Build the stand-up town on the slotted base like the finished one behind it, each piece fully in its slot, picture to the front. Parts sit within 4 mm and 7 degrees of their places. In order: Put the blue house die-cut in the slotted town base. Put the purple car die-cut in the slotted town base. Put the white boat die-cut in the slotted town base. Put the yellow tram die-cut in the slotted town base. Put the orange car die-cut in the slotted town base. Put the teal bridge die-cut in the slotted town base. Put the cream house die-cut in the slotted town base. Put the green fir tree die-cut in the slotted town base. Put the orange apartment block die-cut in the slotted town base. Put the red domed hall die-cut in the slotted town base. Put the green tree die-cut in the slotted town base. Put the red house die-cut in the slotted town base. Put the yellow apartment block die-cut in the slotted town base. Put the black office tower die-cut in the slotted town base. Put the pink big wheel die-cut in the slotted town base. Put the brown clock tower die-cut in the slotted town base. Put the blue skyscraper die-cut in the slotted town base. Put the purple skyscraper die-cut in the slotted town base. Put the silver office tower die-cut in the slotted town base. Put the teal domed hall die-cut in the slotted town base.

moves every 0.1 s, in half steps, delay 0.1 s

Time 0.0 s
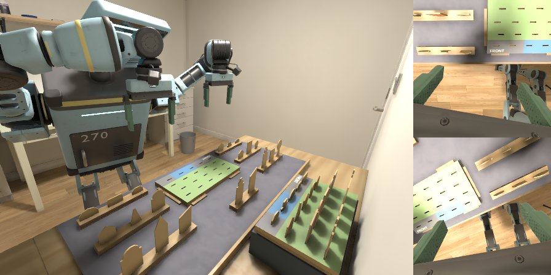C521 R463542388500600499418500443110e394500358 L514541464500600501419500442110e503503538

hold
B500502501
B500506505
B500513510
B501519515
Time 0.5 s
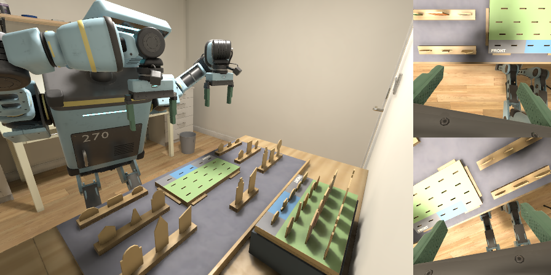C521 R466542391500600500419500441110e397500360 L516541467500600501419501441110e504503542

B501524520
B501528523
B500532525
B500534527
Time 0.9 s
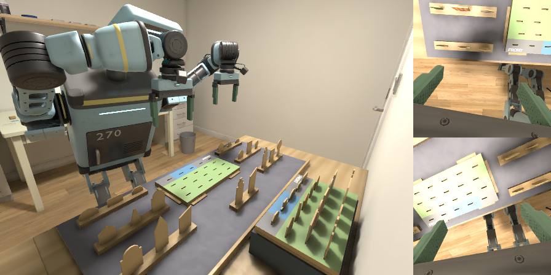C521 R481542403500600500423500436110e414500368 L526541483500600501424501436110e509503556

B500535528
B501534528
B501532526
B501529524
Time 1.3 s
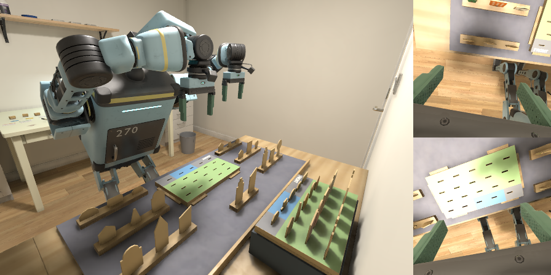C521 R499542420500600499429500430110e435500379 L536541504500600501429500429110e513503575

B500526521
B500521517
B500516512
B501509508
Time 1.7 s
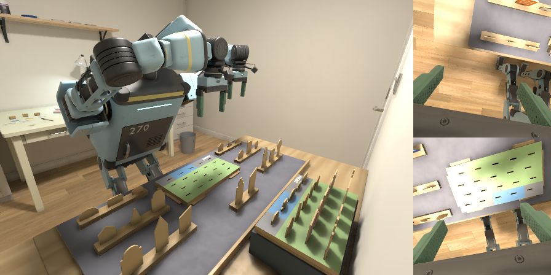C521 R509542432500600499433500426110e447500387 L542541518500600501433500426110e515503587

hold
hold
hold
hold
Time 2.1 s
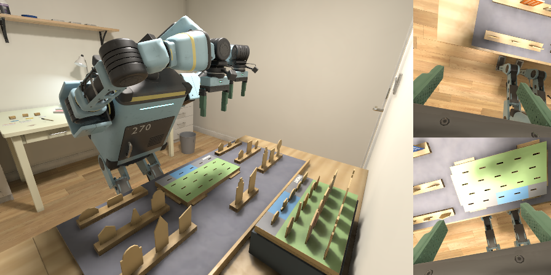C521 R509542432500600500433500426110e448500388 L542541518500600501434501425110e515503588

hold
hold
hold
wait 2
L500502500
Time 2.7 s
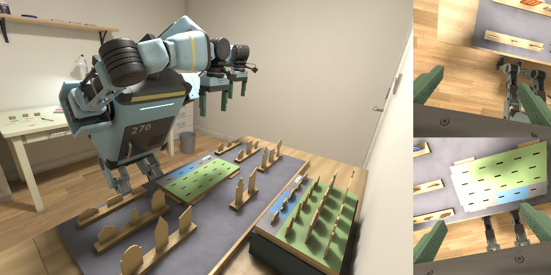C521 R510542433500600500433500426110e448500388 L542541518500600501434500425110e515503588

L501506503497502501500
L501510503495504502500
L501512503494506504500
L500516500491508505500
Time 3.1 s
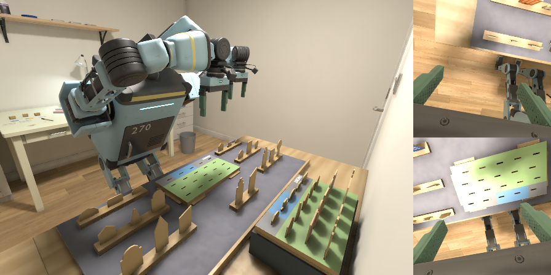C521 R510542433500600500433500426110e448500388 L542543519498600498432497427110e516506590

L500520500491510505500
L501522498490512504500
L499524493489514506500
L496526488486516507500e517546505
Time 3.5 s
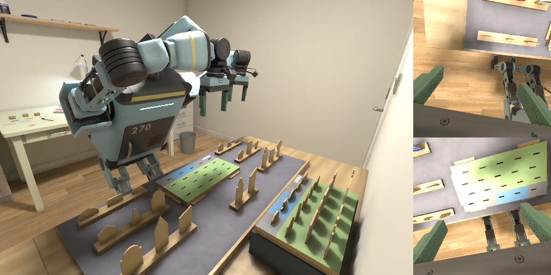C521 R510542433500600500433500426110e448500388 L542547518493599490426488434110e518515592

L496528483486520507500e524558504
L495530476487524505500e529558497
L493530469487526505500e532554491
L489528463486530503500e535552484
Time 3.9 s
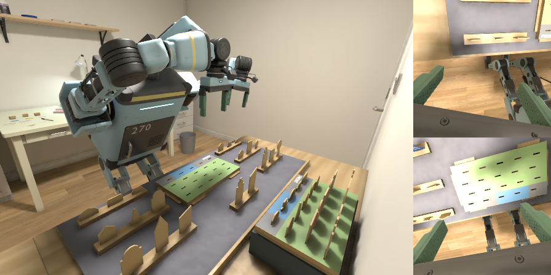C521 R510542433500600500433500426110e448500388 L541554513486597481417478450110e524527591

L487526458487534501500e540552477
L485522453488536502500e543544468
L482520449489538500500
L479516446491540496500e546532456
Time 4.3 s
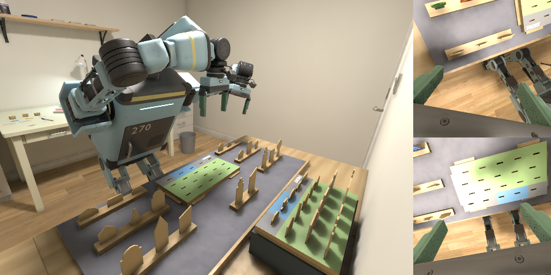C521 R510542433500600500433500426110e448500388 L538559503479595477406474477110e533537585

Re499496502 L477512445493540495500e546522450
L474510446494542493500e545510447
Re498502499 L471504443496546490500e546500439
L472500447498544488500e543490442
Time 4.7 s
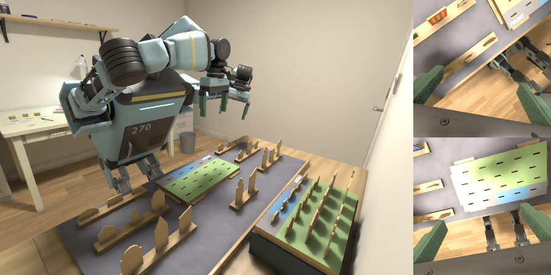C521 R510542433500600499433500426110e448500388 L532561492477595480403478508110e543540573

L473502454499540487500e535484441
L475502462502538486500e532478444
Re500500500 L477500467503536486500e526474448
Re502502501 L480500470504534484500e520470450
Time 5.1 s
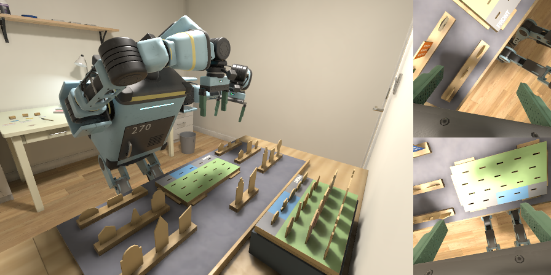C521 R510542433500600500433500426110e448500388 L527562483482598487408487536110e550535560

L482500475504532484500e514466454
L484498481506528485500e511464457
L487498484506524485500e507462462
L490500487505520487500e504468469
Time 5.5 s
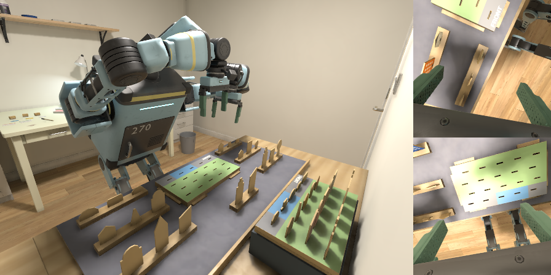C521 R510542433500600500433500426110e448500388 L524561478491599495417496555110e552527551

L493500491506518490500e502472473
L496498494506514491500e501476477
L496498494503512493500
L497500497502508494500e498484488
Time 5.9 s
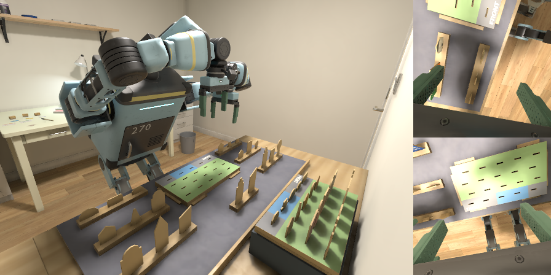C521 R510542433500600500433500426110e448499388 L522561477498600499424499564110e553522546

L499500497502504496500
hold
hold
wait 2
R499500502502500501500
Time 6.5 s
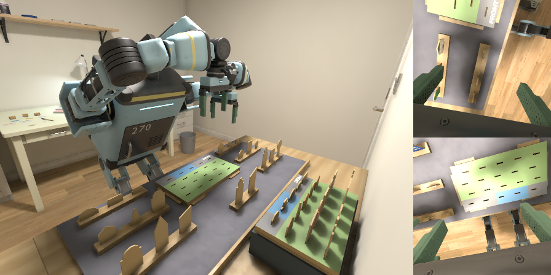C521 R510542433500600500433500426110e448500388 L522561476500600500425500566110e553521545

R500500506504502500500
R499500513509502499500
R498500521516504498500e496504490
R496498524520506499500e492502488
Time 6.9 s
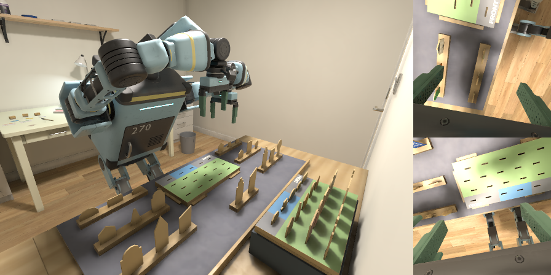C521 R509542435501600507432506427110e448501387 L522561476500600500425500566110e553521545

R496496531524506499500e492502488
R496492537529508499500e491504485
R494486541532510500500e488504482
R494480545539512501500e489506480
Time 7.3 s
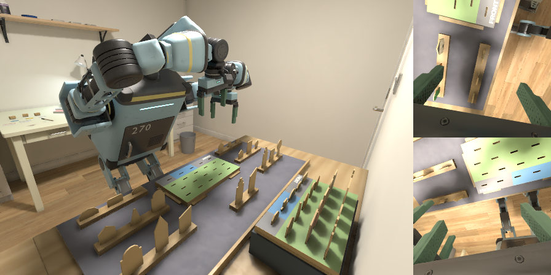C521 R508540443503596527428521434110e446501384 L522561476500600500425500566110e553521545

R496474548542516502500e487506479
R496466548546518504500e484508476
R496456548550520505500e482508475
R498448547553524509500e480510475
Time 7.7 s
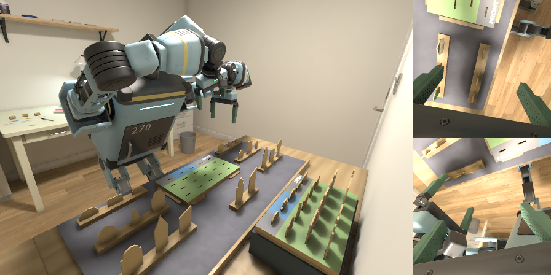C521 R508533454507582557419538455110e442502379 L522561476500600500425500566110e553521545

R500438543554526511500e481514473
R503428536556528512500e477512471
R508420529559532515500e474506474
R512418518559534520500e472506473
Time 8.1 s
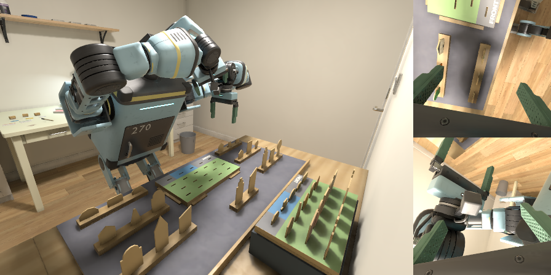C521 R508518462517552584410542492110e437504373 L522561476500600500425500566110e553521545

R516414504560536522500e472508473
R521410491563538526500e470510473
R527414476563538530500e469510475
R533420462564540535500e468510474
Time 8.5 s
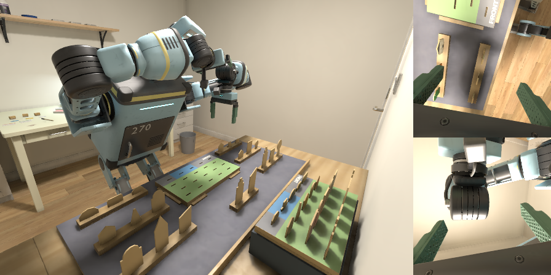C521 R513499461536515592407518533110e431506368 L522561476500600500425500566110e553521545

R537430446563542536500e467508476
R540442430564542539500e465510475
R538458416564544544500
R538476407563544547500
